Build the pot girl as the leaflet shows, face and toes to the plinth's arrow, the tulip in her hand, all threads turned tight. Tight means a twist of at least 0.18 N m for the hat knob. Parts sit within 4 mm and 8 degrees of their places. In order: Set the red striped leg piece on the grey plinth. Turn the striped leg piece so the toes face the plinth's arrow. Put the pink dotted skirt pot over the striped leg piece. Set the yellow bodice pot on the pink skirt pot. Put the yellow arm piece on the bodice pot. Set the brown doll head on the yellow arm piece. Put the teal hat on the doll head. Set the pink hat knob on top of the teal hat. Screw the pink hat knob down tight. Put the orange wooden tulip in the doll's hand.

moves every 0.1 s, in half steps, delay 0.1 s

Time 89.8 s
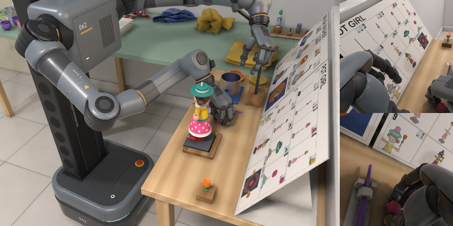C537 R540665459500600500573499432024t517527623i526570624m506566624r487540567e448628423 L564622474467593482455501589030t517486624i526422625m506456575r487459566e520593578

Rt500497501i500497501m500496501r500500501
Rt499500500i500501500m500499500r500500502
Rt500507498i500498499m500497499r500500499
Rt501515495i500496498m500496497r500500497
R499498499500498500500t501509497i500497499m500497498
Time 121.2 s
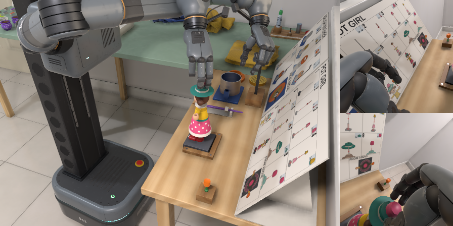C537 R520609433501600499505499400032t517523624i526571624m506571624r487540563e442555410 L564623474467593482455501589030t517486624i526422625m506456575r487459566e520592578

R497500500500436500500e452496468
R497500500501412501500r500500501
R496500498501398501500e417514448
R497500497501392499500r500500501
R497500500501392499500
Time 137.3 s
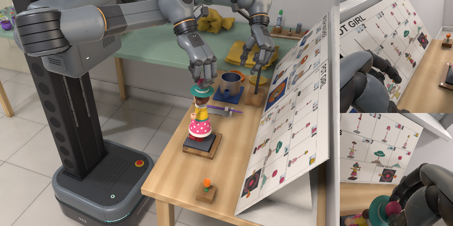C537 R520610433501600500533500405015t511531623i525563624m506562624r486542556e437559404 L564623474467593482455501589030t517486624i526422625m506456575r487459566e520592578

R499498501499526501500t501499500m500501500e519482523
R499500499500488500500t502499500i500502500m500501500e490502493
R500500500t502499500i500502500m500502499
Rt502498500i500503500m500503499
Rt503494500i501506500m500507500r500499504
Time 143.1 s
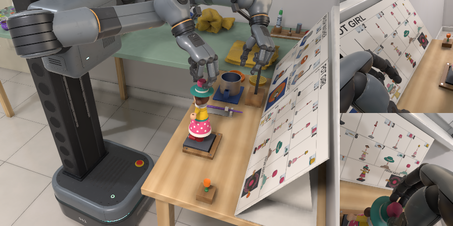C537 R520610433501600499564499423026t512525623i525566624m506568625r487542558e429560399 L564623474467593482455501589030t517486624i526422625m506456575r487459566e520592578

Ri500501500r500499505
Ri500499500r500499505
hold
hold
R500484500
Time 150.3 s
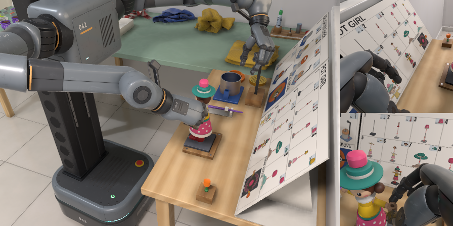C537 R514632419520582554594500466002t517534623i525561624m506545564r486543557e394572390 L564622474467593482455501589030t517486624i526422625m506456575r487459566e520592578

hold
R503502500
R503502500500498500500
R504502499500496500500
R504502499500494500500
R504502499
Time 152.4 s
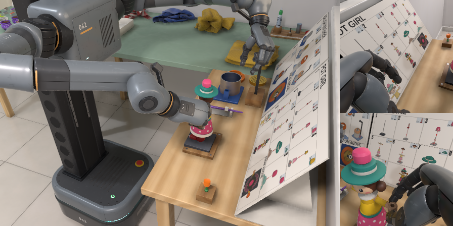C537 R515631418513582556598500478003t518534623i525561624m506545564r486543557e398573389 L564622474467593482455501589030t517486624i526422625m506456575r487459566e520592578

R504504499500496500500
R504504499500494500500
hold
hold
Rt498510497
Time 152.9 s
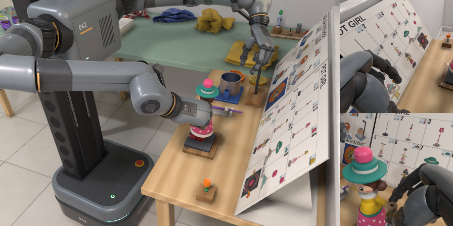C537 R516631418511582556598499481003t518534624i525561624m506545564r486543557e399574389 L564622474467593482455501589030t517486624i526422625m506456575r487459566e520592578

hold
R501500499
hold
hold
R500502500
R500500500
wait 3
Rt500510497
Rt500505499i500497499
Rt500499500i500501500
hold
Rt500499500i500502500
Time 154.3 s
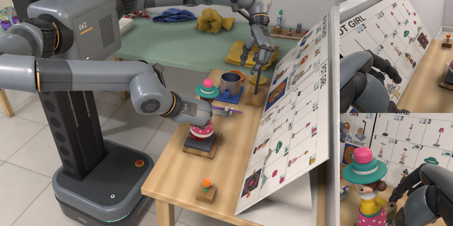C537 R516631418511582556598500481005t517532624i525562624m506545564r486543557e399574389 L564622474467593482455501589030t517486624i526422625m506456575r487459566e520592578

Rt500499500i500502500
Rt500498499i500504500
Rt500490499i501509500m500499505r500499504
Rt500490499i500507500m500498507r500499505
Rt500491499m500499508r500499505
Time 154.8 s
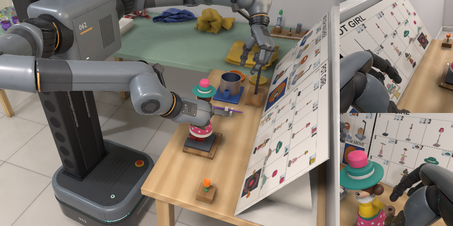C537 R516631418511582556598500482017t516523624i526569624m506544566r487542559e399574389 L564622474467593482455501589030t517486624i526422625m506456575r487459566e520592578

Rt501497500m500500506r500499505
Rt500501500r500499505
Rt500503501m500500502
hold
Rm500500501r500500501
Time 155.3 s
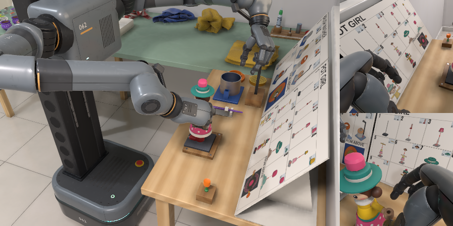C537 R516631418511582556598500482020t517520624i526571624m506544574r487540566e399574389 L564622474467593482455501589030t517486624i526422625m506456575r487459566e520592578

R499490493
R497476481
R494458467
R492440456
R492438459
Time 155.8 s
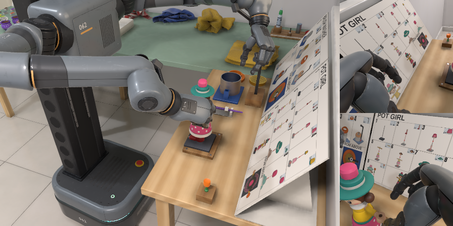C537 R515625413511582556598500481020t517521624i526571624m506544575r487540567e397573389 L564623474467593482455501589030t517486624i526422625m506456575r487459566e520592578

R493452469
R497470481
R499488493
hold
hold
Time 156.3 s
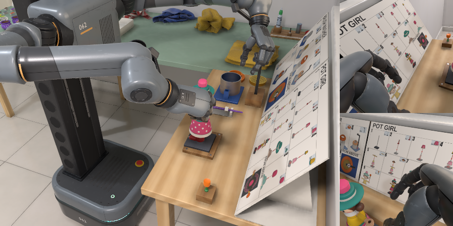C537 R514616407511582556598500482020t517521624i526571624m506544575r487540567e395571390 L564623474467593482455501589030t517486624i526422625m506456575r487459566e520592578

L490506495500490503500t500496500i499504500
L478516491498478507500t500495500i499505500
R500500500 L465530486497466511500t500495500i499505500
L453538478495454513500t500496500i499505500
L443546474492444515500t500496500i499505500
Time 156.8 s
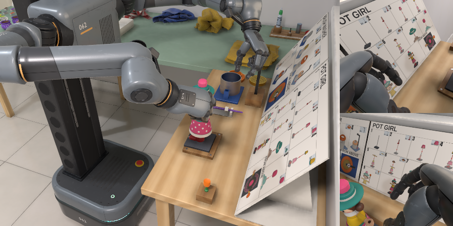C537 R514616406511582556598500482020t517521624i526571624m506544575r487540567e395571390 L558627471465590474438499578023t517481624i526427625m506456575r487459566e518593582

L437548473488440516500t500496500i499506500
L433552472487440515500t500496500i499506500
L432552470485440514500t500496500i499506500
L433550469482438513500t500496500i499506500
L433550469480438510500t500496500i499506500
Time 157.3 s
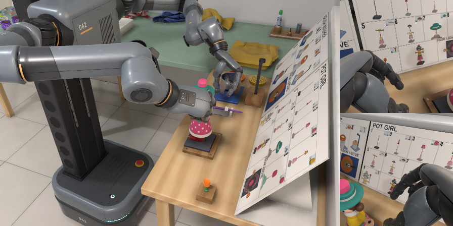C537 R514616407511582556598500482020t517521624i526571624m506544575r487540567e395571390 L541641463475581447407494535012t517475624i525436625m506456575r487459566e515603588

L433550469479438506500t500496500i499506500
L435550468480438505500t500495500i499506500
L436548469482442501500t500495500i499507500
L442544472483448499500t500495500i499507500
L456534478487460498500t500495500
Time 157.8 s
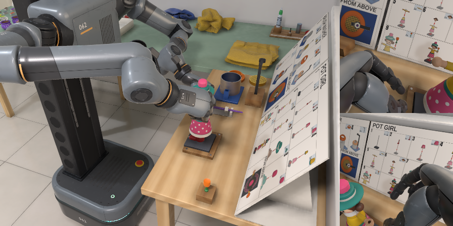C537 R514616406511582556598500482020t517521624i526571624m506544575r487540567e395571390 L523654453507568427402491483001t517468624i524445626m506456575r487459566e507632574

L471522486493474498500t500495500e479532457
L486512494496486498500t500495500
Lt500495500
Lt500494499
Li500503499
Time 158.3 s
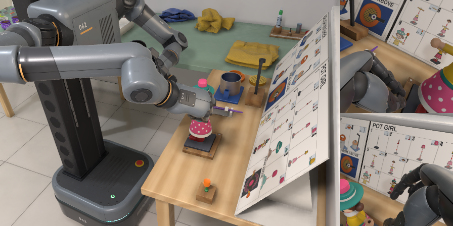C537 R514616406511582556598500482020t517521624i526571624m506544575r487540567e395571390 L518658451520564426406491467000t517462624i524450625m506456575r487459566e501641564

Li500503499m500500498r500500499
Lt501497499r500500498
Lm500500498
hold
Lm500500499r500500499
Lm500500499r500500499
Lm500500498r500500499
hold
Lr500500499
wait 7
Li500502499
hold
hold
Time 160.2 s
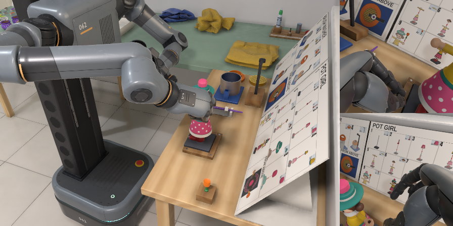C537 R514616406511582556598500482020t517521624i526571624m506544575r487540567e395571390 L518658451520564426406491467000t516462624i524451624m506456570r487459563e501641564

Lt500498499i500499500m500500501r500500501
Lm500500502r500500502
hold
Lt501496499
Li500499500
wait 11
Lt500497499i500498500
hold
hold
Lt501497499
Li500499500m500500499r500500499
hold
Lt501496499
hold
Lm500500499r500500499
hold
hold
hold
L505508490
L509516481
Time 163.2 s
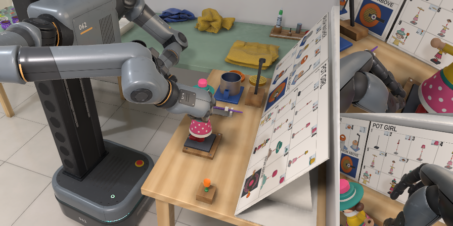C537 R514616406511582556598500482020t517521624i526571624m506544575r487540567e395571390 L518658450520564426406491467000t516463623i524452624m506456571r487459563e501641564

L511520476
L510520475
L505516479t500497499i500498500
L499510484
hold
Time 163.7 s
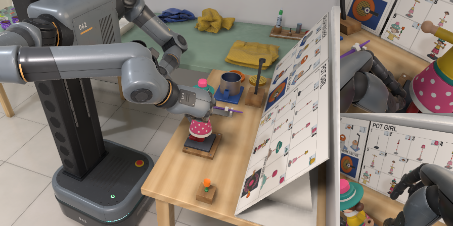C537 R514616406511582556598500482020t517521624i526571624m506544575r487540567e395571390 L520663444520564426406491467000t516463623i524452624m506456571r487459563e501642559

L499504499t501487495i499508495
L499504499501500501500t502484493i499512493m500500497r500500497
Lt503474488i498522486
Lt503482492i499516491m500500497
Lt502491496i500508496m500500497r500499497
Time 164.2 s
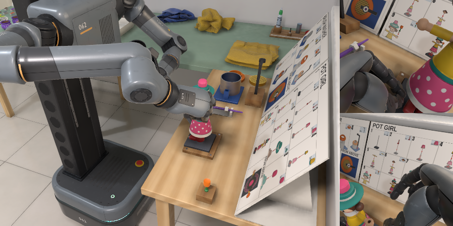C537 R514616406511582556598500481020t517521624i526571624m506544575r487540567e395571390 L519662443519564426406491467000t514458621i524453623m506456568r487459560e500642558

L503504500t501500499i500499500m500500497
L499504496t500502500i500497501m500500497r500499497
L497502494t500502500m500499499r500499500
L496502493t501497499i500504498m500500502r500500502
L496502493t502486494i499516492m500500503r500500503
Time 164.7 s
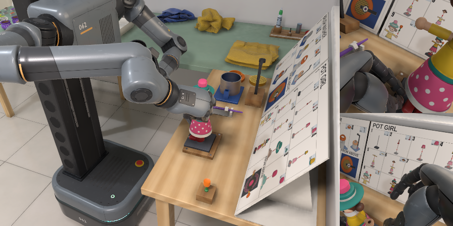C537 R514616407511582556598500482020t517521624i526571624m506544575r487540567e395571390 L519663443520564426406491467000t515460621i524449624m506456564r487458557e500642557

L497502494t504476487i498526484m500500501r500500501
L497502494t503479490i498522487m500499498r500499498
L497502494t503488495i499513493m500500497
L497504497t501515505i501483506m500501509r500502508
L497504497500502500500t501516506m500501510e504496499
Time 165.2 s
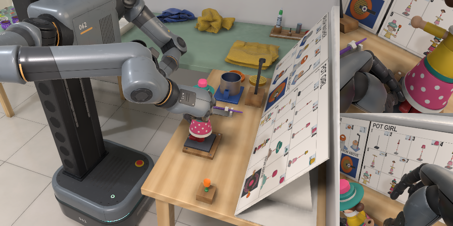C537 R514616407511582556598500482020t517521624i526571624m506544575r487540567e395571390 L519662441520564426406491467000t512451617i523458620m506456565r487458558e500642556

Lt501514505e506496500
L499504499t501512503
Lt500510503
Lt500509503i500501500
L495502494500498500500t501513503i500502499
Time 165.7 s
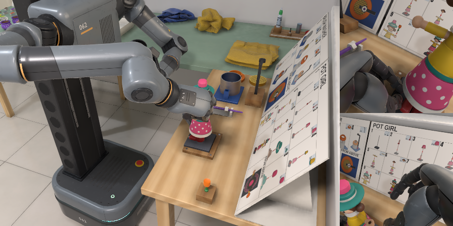C537 R514616407511582556598500482020t517521624i526571624m506544575r487540567e395571390 L519663442520564426406491467000t514458620i525441626m506456575r487460567e501642556

Lt502501500i499514494m500500499r500500499
Lt503490496i498524488m500500497r500500497
L495500494499498501500t505481491i498529483
Lt504483492i498523486m500500497r500500497
L497502497500498500500t504491496i499515492m500500497r500500497
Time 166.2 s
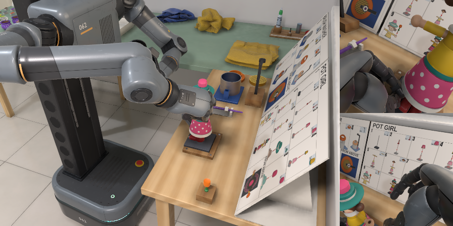C537 R514616406511582556598500481020t517521624i526571624m506544575r487540567e395571390 L518663441521564426407491466000t513455618i523453621m506456572r487460564e500642555

Lt504495498i499511494m500500497r500500497
L499502499500498500500t504499500i499506497m500500497r500500497
Lt504504502i500502499m500500497r500499498
L497502497500498500500t504504503i500502500m500500499
Lt504502502i500504498r500499501
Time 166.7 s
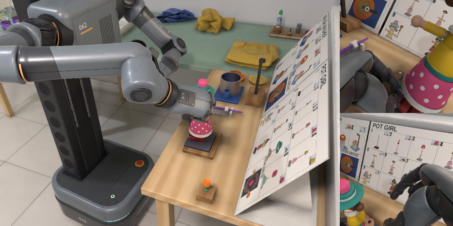C537 R514616407511582556598500481020t517521624i526571624m506544575r487540567e395571390 L519663441522564426407491464000t513456618i524452622m506456567r487459560e500643554

L496502496500498500500t504501501i499507497m500500501
L497502494t504499501i499509496m500500501e486510494
Lt504498500i499509496e482516495
L499502496500498500500t504497500i499510495
Lt505496500i499511495e489510494
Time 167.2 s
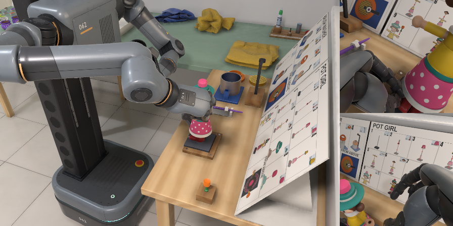C537 R514616407511582556598500482020t517521624i526571624m506544575r487540567e395571390 L518663441524564427408491462000t513455619i524452623m506456568r487458561e498644554

L499502496500498500500t504503502i500504499m500500497r500499497
Lt503509503i500498501
L499502496500498500500t502510503i500496502m500500507r500502507
Lt502507504i500498502m500500509
L497502494499498501500t502507503
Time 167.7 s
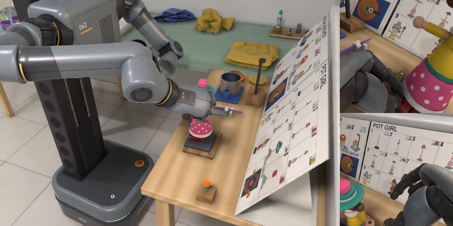C537 R514616407511582556598500482020t517521624i526571624m506544575r487540567e395571390 L519662442525564427409491460000t514456620i524448625m506457570r487460563e496646553

hold
L498502491500498500500t502506503
hold
L497502494500498500500
L499502493t502505503
